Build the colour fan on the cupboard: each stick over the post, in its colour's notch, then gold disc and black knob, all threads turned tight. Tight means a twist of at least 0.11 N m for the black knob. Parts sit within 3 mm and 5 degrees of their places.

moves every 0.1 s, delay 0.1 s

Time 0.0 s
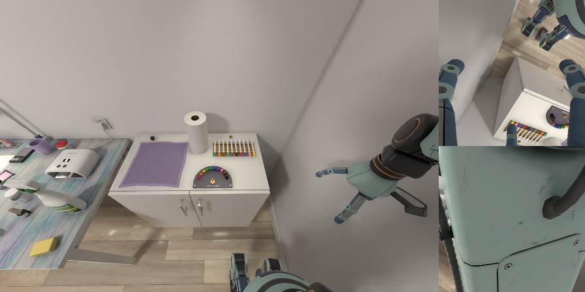C549 R598613291499600500400499505142t500418647i571541647m429541647e552509229

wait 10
B500501500
B500504500
B501508500
B502512500
B502515500
B502519500
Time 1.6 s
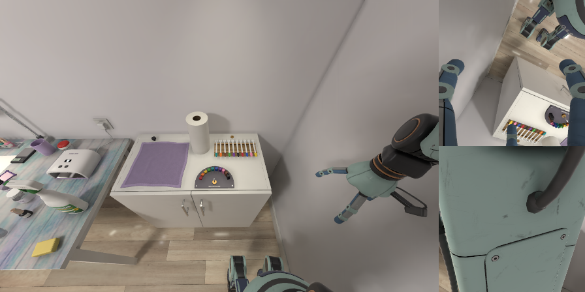C549 R598613291499600500400499505142t500418647i571541647m429541647e551509230

B502522500
B503525500
B503528500
B504531500
B504533500
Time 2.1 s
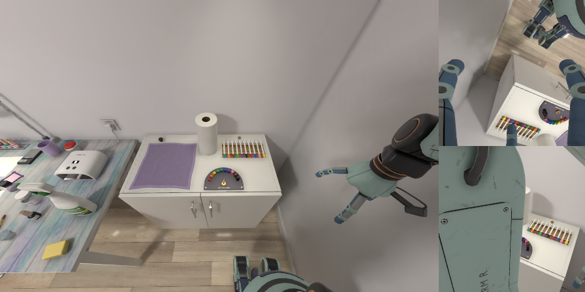C549 R598613291499600500400499505142t500418647i571541647m429541647e551509229

B504534500
B504535499
B504537499
B504538500
B504538500
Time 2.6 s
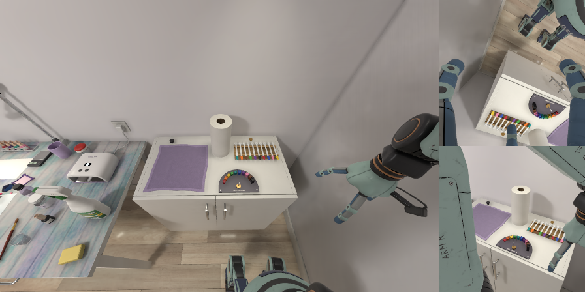C549 R598613291499600500400499505142t500418647i571541647m429541647e551509229

B505538500
B505537500
B504536500
B504535500
B504533500
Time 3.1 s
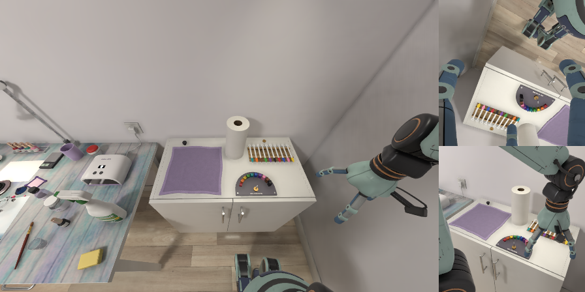C549 R598613291499600500400499505142t500418647i571541647m429541647e552509229

B503532500
B503529500
B503527500
B503523500
B502521500
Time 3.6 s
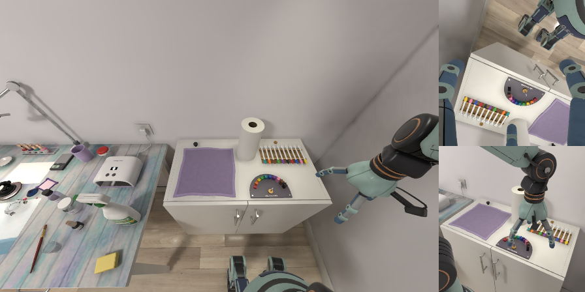C549 R598613291500600500400500505142t500418647i571541647m429541647e552509229

B502517500
B502513500
B501509499
B500506500
hold
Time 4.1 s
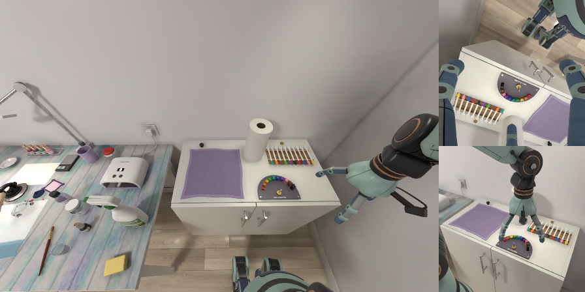C549 R598613291500600500400500505142t500418647i571541647m429541647e552509229

hold
hold
hold
hold
R500500501t500501500i499500500m501500500
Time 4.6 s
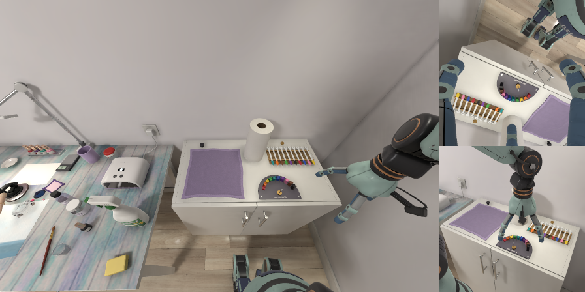C549 R598613291499600500400499505142t500418647i571541647m429541647e552509229

R502503508t500512500i490494500m510494500
R504508517500502500500
R506513529500512500500t500510499i491495499m509495499
R509518540500523500500t500507499i491495499m509495499
R511521547501535500500t500506500i490495500m510495500
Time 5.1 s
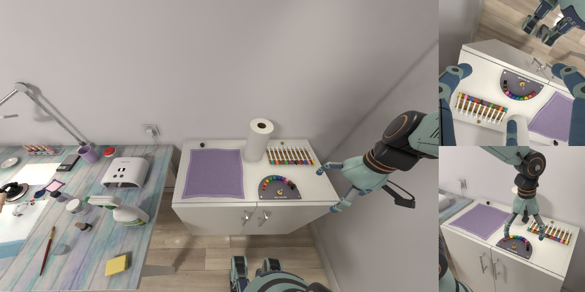C549 R599616298499600499401500513123t500430647i560535647m440535647e557510236

R511522549501545500500t500505500i490494500m510494500
R510521547501548500500t500506500i489494500m511494500
R510520544501549500500t500507500i490494500m510494500
R510518542501550500500t500508500i490494500m510494500
R510518540501550499500t500509500i490494500m510494500
